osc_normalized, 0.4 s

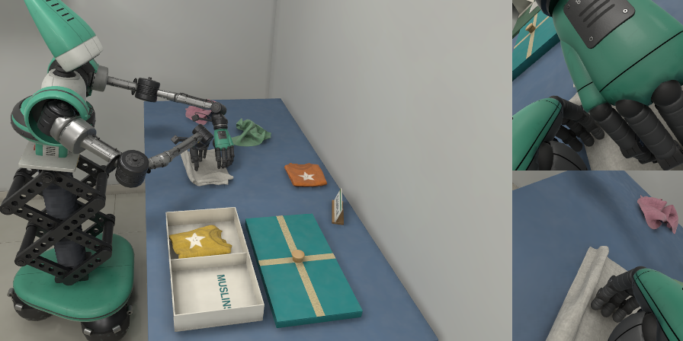R 519 -36 20, 0 3 -100, -5 100 3, 45, tips 15 17 124, 21 77 125, 4 77 125, -12 77 121, -28 80 109. L 619 -28 18, -1 -2 -100, -7 100 -2, 45, tips 15 -17 124, 21 -77 125, 4 -77 125, -13 -78 121, -27 -80 109. Base. Camera 384 -1653 990, 20 83 -52, 98 -20 7

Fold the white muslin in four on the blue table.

[0.001, 0.003, -0.026, 0.000, 0.000, 0.000, 0.05, 0.000, 0.000, 0.000, 0.000, 0.000, 0.000, 0.000, 0.000, 0.000, 0.000, 0.000, 0.000, 0.000, 0.000, 0.000, -0.004, -0.002, -0.026, 0.000, 0.000, 0.000, 0.06, 0.000, 0.000, 0.000, 0.000, 0.000, 0.000, 0.000, 0.000, 0.000, 0.000, 0.000, 0.000, 0.000, 0.000, 0.000, 0.000, 0.000, 0.000]
